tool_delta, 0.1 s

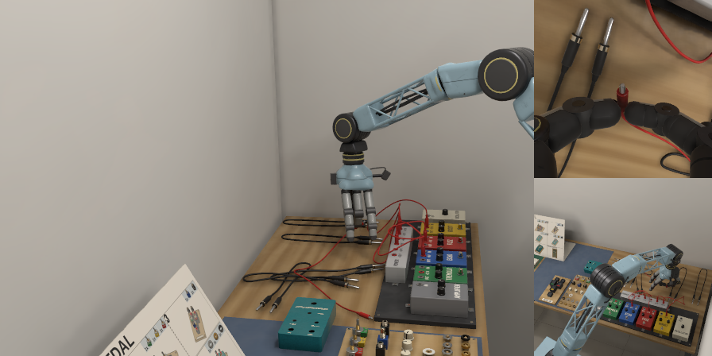R 215 654 1795, 0 100 -10, 5 -10 -99, 2, tips 0 -14 158, 30 95 177, 0 11 160, -30 95 176. Base. Camera 722, -1 27 96, 100 5 0

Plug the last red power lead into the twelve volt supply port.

R472504520500500499498t500508495i500500499m500489493r500500500 B500500500
